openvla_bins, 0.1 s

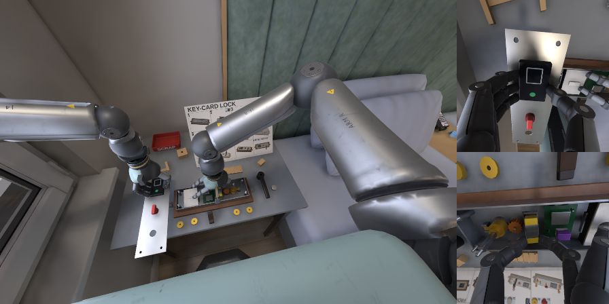R -43 151 655, 3 51 86, -98 20 -8, 14, tips 0 -17 144, 23 102 130, 0 15 146, -23 102 129. L -275 135 582, -1 68 73, 98 -14 14, 44, tips 0 31 144, 23 -30 146, 0 -30 146, -23 -30 146. Base. Camera 656, 0 -64 -77

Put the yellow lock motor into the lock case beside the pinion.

129 129 129 125 124 130 0 128 128 128 128 128 128 128 128 128 128 128 128 128 128 128 128 128 128 59 128 128 128 128 128 128 128 128 128 128 128 128 128 128 128
